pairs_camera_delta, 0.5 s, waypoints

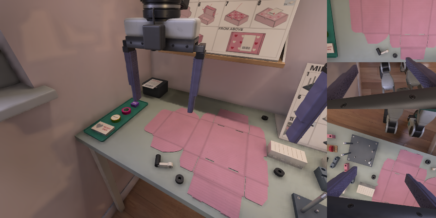R 294 57 221, 0 82 57, -93 -20 30, 128. L -3 -21 334, 0 82 57, 93 20 -29, 128. Base. Head 21 35. Camera 418, 0 -82 -57

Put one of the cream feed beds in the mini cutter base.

R: position x=+0 y=+0 z=+0 rotation rx=+0.1 ry=+0.0 rz=+0.1 | L: position x=+2 y=+0 z=+0 rotation rx=+0.0 ry=-0.1 rz=+0.1 | base forward=+0 left=+0 turn_left=+2.0
